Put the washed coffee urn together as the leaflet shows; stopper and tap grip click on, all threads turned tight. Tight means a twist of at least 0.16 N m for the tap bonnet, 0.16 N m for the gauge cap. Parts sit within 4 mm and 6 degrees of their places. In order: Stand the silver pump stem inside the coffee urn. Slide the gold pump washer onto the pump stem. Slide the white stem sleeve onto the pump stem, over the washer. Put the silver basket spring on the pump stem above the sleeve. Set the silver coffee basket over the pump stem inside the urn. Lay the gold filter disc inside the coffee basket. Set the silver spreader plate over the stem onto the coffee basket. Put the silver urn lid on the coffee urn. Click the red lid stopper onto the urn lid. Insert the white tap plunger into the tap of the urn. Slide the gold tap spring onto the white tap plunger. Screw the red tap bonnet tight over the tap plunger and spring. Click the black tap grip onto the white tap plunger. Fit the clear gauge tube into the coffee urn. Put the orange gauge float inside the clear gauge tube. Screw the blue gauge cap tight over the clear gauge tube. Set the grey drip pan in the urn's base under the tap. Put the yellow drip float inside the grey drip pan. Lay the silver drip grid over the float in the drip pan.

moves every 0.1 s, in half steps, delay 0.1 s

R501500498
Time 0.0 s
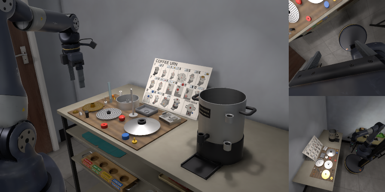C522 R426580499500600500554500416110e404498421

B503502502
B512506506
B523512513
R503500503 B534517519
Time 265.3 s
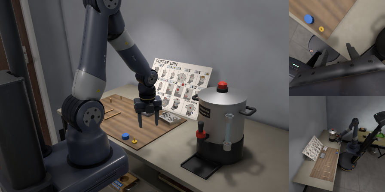C522 R493635504498600510597500522060e466502468

R430548560495478497500
R430548560494478499500
R433548562494478499500
R434546559494478499500
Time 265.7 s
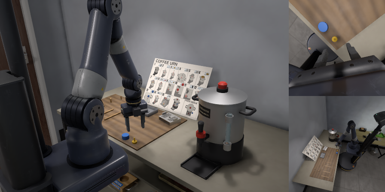C522 R478646518499600504592500538060e465508485

R441542554496482499500
R453534543496486499500
R468522529498490500500
R483510515500494500500
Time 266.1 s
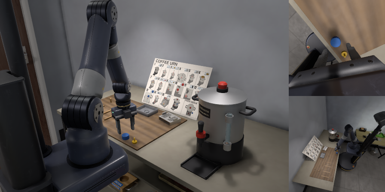C522 R466654528500600500587500550060e459515500

hold
hold
hold
R502500500
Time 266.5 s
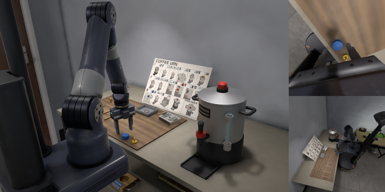C522 R465655529500600500586500551060e457517503

R502502500
R504520499
R504536501
R502538501
R501528498
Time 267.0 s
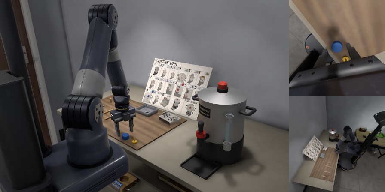C522 R465659530500600500586500551060e459520506

R501514496
R501504498
hold
R500500498500500502460
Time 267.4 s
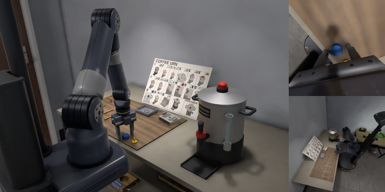C522 R465663530500600500586500551060e460523509

R500498498500500502460
R500498500500500500460
R500498500502500500460
R501500498502500500461
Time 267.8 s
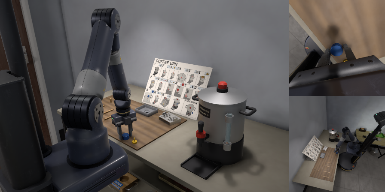C522 R465663530499600500586501551036e460523509

R501500498500500500500
hold
hold
R504472493
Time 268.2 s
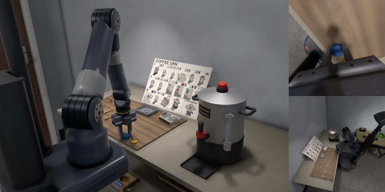C522 R465663530499600500586501551035e460523509

R513444485500498500500
R531436459500494500500
R551442438500490500500
R560444427500490500500
